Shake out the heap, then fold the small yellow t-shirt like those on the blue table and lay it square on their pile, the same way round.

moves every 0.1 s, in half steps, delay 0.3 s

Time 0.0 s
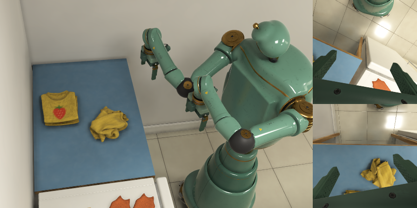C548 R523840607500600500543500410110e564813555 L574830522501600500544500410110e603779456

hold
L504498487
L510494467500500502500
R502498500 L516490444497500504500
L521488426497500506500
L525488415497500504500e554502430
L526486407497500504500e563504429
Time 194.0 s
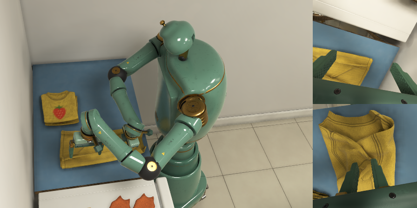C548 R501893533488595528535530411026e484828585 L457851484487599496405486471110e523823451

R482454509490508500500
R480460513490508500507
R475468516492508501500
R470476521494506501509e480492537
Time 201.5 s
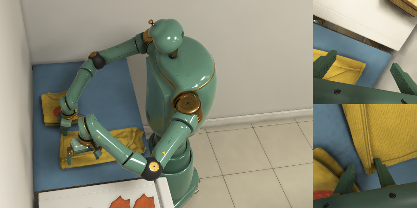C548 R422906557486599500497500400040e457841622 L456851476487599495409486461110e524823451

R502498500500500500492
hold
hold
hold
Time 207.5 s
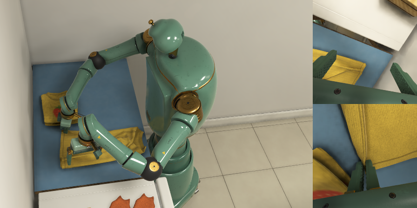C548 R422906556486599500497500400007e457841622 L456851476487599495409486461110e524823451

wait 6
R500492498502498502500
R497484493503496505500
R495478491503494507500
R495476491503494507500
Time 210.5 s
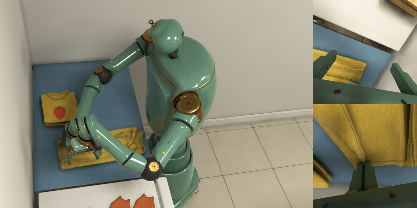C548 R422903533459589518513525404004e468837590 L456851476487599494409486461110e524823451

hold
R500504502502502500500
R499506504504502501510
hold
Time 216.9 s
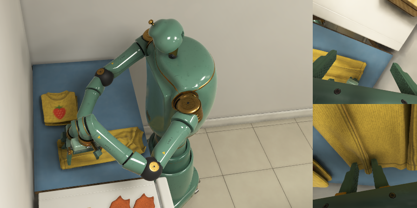C548 R423904533458589520512527405027e469837588 L456851476487599495409486461110e524823451

R512474490
R512468498497496495500
R515462507493490491500
R516454515491486490500
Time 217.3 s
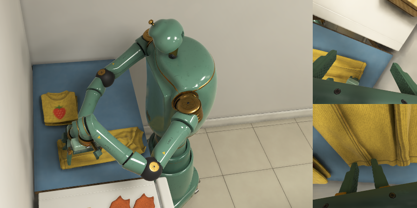C548 R425900530458589520512527405027e470835586 L456851476487599495409486461110e524823451

R519448521494486489500
R520448524494488489500
R520450524494486489507e469478552
R520456526498478489500
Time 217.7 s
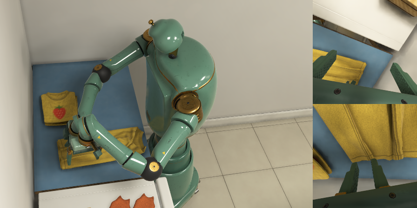C548 R428891531462592512521522405027e462833596 L456851476487599495409486461110e524823451

R520460526504470490509
R520464526506466491500
R522464528506466491507
R521462530506466491500
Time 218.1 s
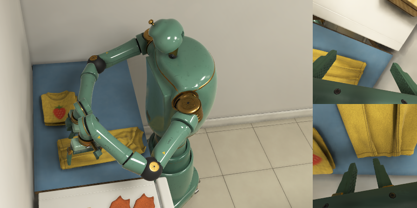C548 R432881536467594505535517408042e457829606 L456851476487599495409486461110e525823451

R523462532506464491508
R523464532506464491500 L504498503500502498500
R523464532506466491507 L507498507501504496500
R523464534506466491500 L510498512501506496500
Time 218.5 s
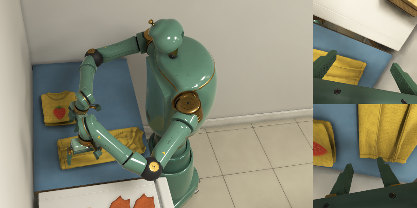C548 R436873542472596500558517420057e454826614 L456851476487599495409486461110e525823451

R525466535506464491508 L513496516503506496500
R525466535506464491500 L517494519503506496500
R523468532506464491508 L518496523501506494500
R523470532506466491500 L520496526501506494500
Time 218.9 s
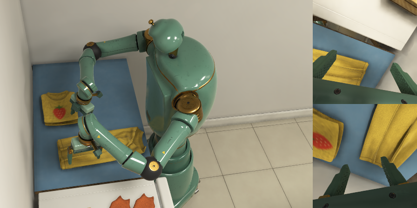C548 R441866548478598497577516438072e451822622 L457851478489599496408488464110e524822451

R523472532506466491507e496488524 L520494528501506496500
R521472530506466491500e498492522 L522494528503504496500
R520474528506464491508e499492520 L524496528503504494500
R518476525506464491500e499490518 L522494528501506494500
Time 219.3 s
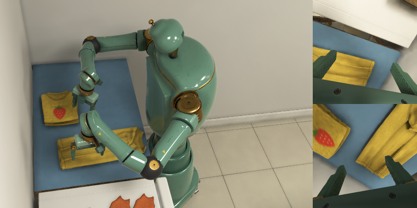C548 R446859555485599496591513460087e450819628 L461850483493600497406492468110e524820450

R516480525506466491508 L520494526501506494500
R514482523506466491500 L518496523503506494500
R513484518506466491507 L517496521503506496500
R512488514505466493500 L513496516503506496500
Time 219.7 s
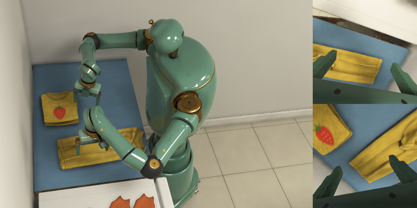C548 R450854561492600497599508486103e450818633 L466849489496600498404495471110e524817450

R508490512505468493500 L510498512501504496500
R505494507503478494500 L507500507501504496500
hold
hold
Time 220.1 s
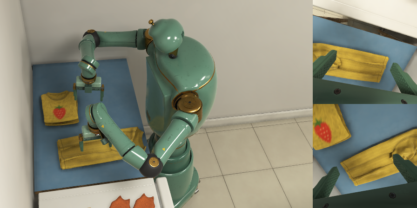C548 R452851564498600499599502511110e450816634 L469848492499600500403499475110e524816450

R488512490498500500490 L483512503504498501489
R471528477496498499479e505542481 L464530510506498501479
R455542466494496497500e509558471 L445546515506498499500
R446548460492496497489e512562466 L434552517506500501489
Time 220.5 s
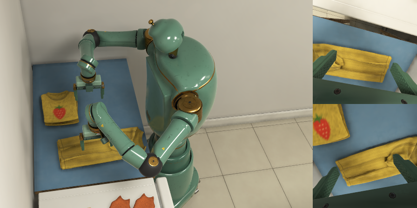C548 R452851565500600500598500518110e450817633 L469849493500600500403500476110e523817451

R438554457492496499500e518562456 L428560520506500501500
R435558454494496499490e523562449 L421564521506498501489
R433562452494498499500 L419568523506498501500
R435566453492498499489 L421572523506500503490
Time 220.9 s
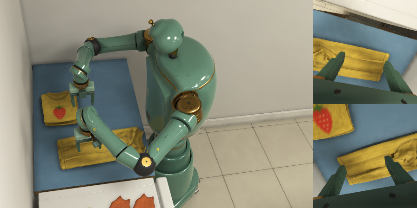C548 R442860558503600496598498520078e452829626 L457858496500600505403502476078e515827459

R441566455492496501500 L427570522506500503500
R450564461494496501489 L438568520506498503489
R461560467494496501500 L450562518506498503500
R470554475494498501500 L463558514506500503500
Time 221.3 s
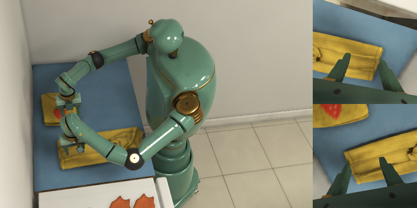C548 R428874548506599492597496523057e458839612 L440873501501599510403504475057e505837474

R481550483 L476552510
R490550486 L487550508
R494550489498500502500 L491550507
R493548491498500502497 L491548505500500502497
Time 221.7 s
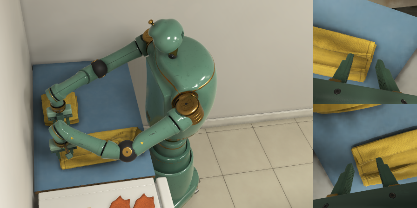C548 R421886542508599489597495525046e462840604 L430886504501599515403505475046e501840485

R495544491498500502497 L493544505
R495540493 L495540505
R497532495500500502500 L495530503
R498522498 L498522502
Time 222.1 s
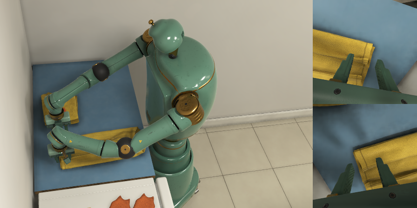C548 R419897540508599488597496526043e464841599 L428896506500599515403504475043e500842489

R500512498
hold
L500498500
R500498500
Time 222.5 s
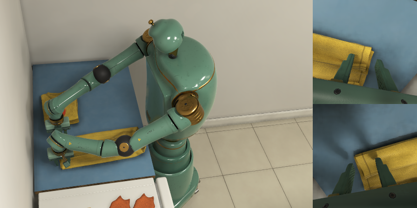C548 R419903539507599488597496526043e465841597 L427903506500599515403504475043e499843492

hold
hold
R500502500 L500502500
R500506500 L500506500
R502510500 L500510500
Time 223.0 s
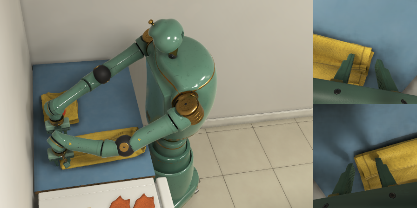C548 R419904539507599488597497526043e465840597 L427903506500599515403504474043e499843492

R502510500 L502510500
R502510500 L502510500
R500508500 L502508500
R500508500 L502508500
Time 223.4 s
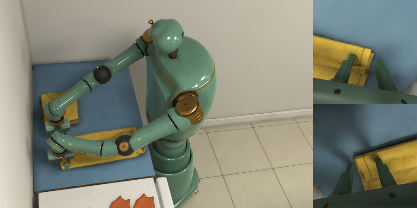C548 R419906539507599488597496526043e466841596 L427905506500599515403504474043e499844492

R500508500 L500510500
R502510500 L500510500
R502510500 L502510500
R500498500 L500500500
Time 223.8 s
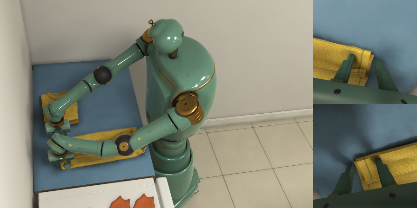C548 R419907538507599488597497526043e466840594 L427907506500599515403504474043e499844493

L500498500
hold
hold
hold
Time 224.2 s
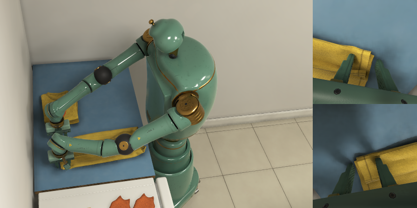C548 R419907538507599488597496526043e466840594 L427907506500599515403504474043e499844493

hold
hold
R500502500 L502502500
R500504500
L500504500
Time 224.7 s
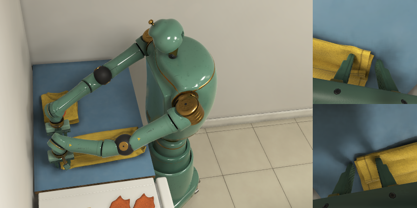C548 R419907538507599488597497526043e466840594 L427907506500599515403504474043e499844493

hold
hold
hold
hold
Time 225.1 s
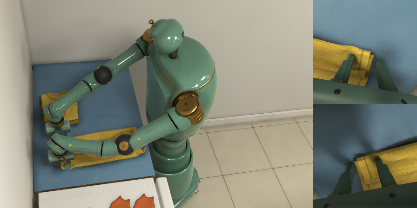C548 R419907538507599488597496526043e467840594 L427907506500599515403504474043e499844493

R500502500500500500493 L500502500500500502493
hold
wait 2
R500504500 L500504500
hold
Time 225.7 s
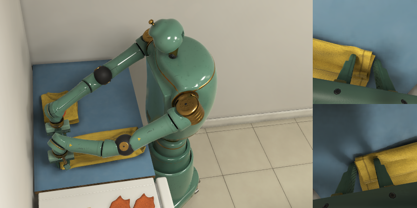C548 R419907539507599488597496526036e467839594 L427907506499599515403503474036e499844493

hold
hold
hold
hold
hold
hold
hold
hold
hold
hold
R500506500
hold
R500504500
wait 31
R500504500500500502490 L500504500500500500490
R500504500500500502490 L500504500500500500490
R500504500
R500504500500500500503
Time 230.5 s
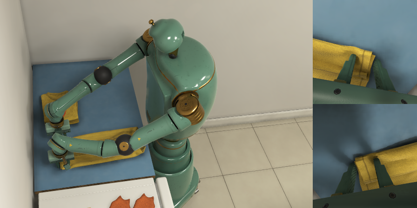C548 R419907538507599488597496526035e467840594 L427907506499599515403503474036e499844493

R500504500500500500493 L500504500500500500492
R500504500500500500490
R500504500500500500490
R500504500500500500490
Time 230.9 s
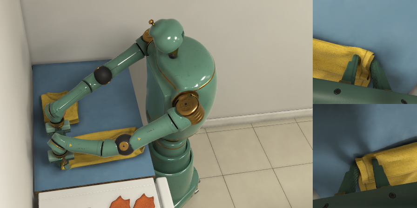C548 R419907538507599488597497526029e467840594 L427907506500599515403504474019e499844493

hold
hold
R500504500500500500492 L500504500500500500493
hold
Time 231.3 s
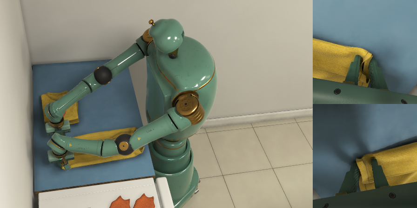C548 R419907538507599488597496526019e467839594 L427907506500599515403504474019e499844493

hold
hold
R500506500500500502495 L500504500500500502495
hold
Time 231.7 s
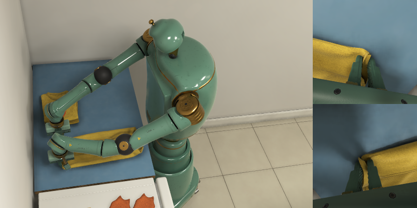C548 R419907538507599488597496526012e467839594 L427907506500599515403504474013e499844493

R500504502500500500500 L502504500500500500500
hold
hold
hold
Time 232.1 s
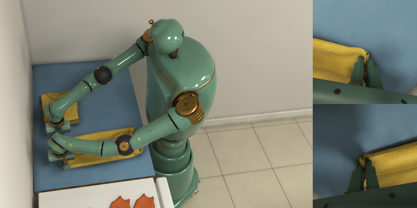C548 R419907538506599488597497526006e467840594 L427907506499599515403503474007e499844493

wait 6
L500506500
hold
L502504500
hold
hold
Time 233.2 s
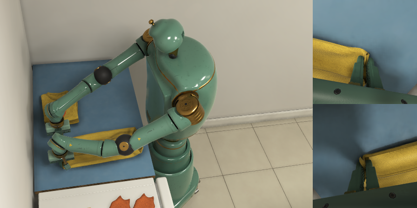C548 R419907538507599487597497526006e467840594 L427907506499599515403503474007e499844493

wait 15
L500506500
hold
L502504500
hold
hold
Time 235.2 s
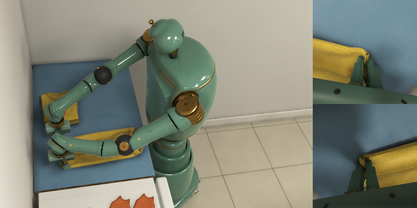C548 R419907538507599487597497526006e467840594 L427907506499599515403503474007e499844493

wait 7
L500506500
hold
hold
L502504500
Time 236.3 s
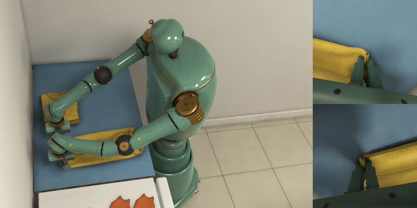C548 R419907538507599487597497526006e467840594 L427907506499599515403503474007e499844493

hold
hold
hold
hold
hold
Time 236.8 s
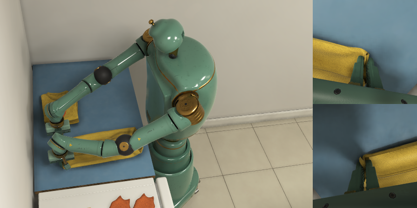C548 R419907538507599487597497526006e466840594 L427907506499599515403503474007e499844493

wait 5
R502494502499500504500 L502496500500500502500
R504484503499500506500 L504488503499498506500
R508474503499500508500 L508478503497498508500
R511466504497500508500 L511468504497500508500
R513462506497500508500 L513464504499500508500
R515462507499500508490 L515464505499498508495
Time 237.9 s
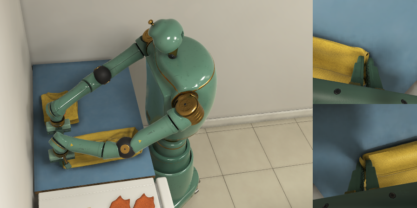C548 R419904539503599487597500526006e466844600 L427904507496599513404500474006e502846489

R519458505499502508500 L519460505499498508500
R527454507497502508500 L525456506499500508500
R534450512496502510500 L533450510496500510500
R540450513498502510500 L540448513496498510500
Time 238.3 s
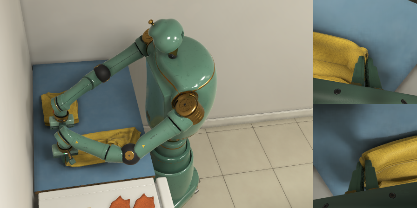C548 R422896540497599485597507525005e465848607 L431896508490599512404493473004e507849483

R544454514498500510500 L545450512498498510500
R545456512498500510500 L545456512498498510500
R547462512499502508500 L546462514499498508500
R550466515499502508500 L550466515497500508500
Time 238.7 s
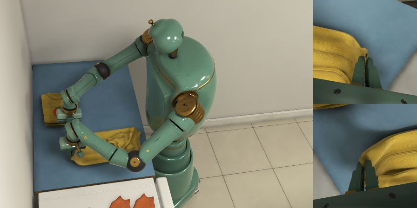C548 R430886542489598483596515524005e464851615 L439886510482598509405485472004e513849474

R554470515499500508500 L554468515499500508500
R558472516499500508500 L554470515499498508500
R556474516499502508500 L554474515499498508500
R550478515499502508500 L550478515497500508500
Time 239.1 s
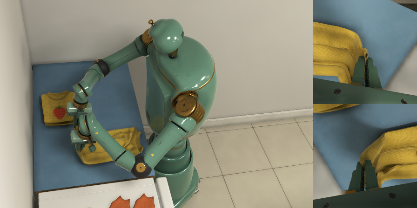C548 R441878545482596481595522522005e463851621 L449878513475597508407478472004e519848467

R538482513499502508500 L538482513497500508500
R529486509499502508500e499498506 L527486509499498508500
R515492505 L515492505
hold
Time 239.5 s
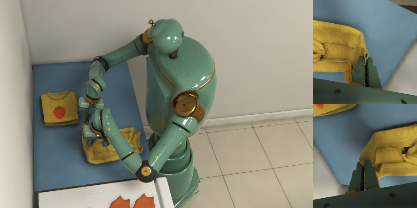C548 R451873548475595480593529521005e461849625 L460874516469595506408472472004e523847462

hold
hold
hold
hold
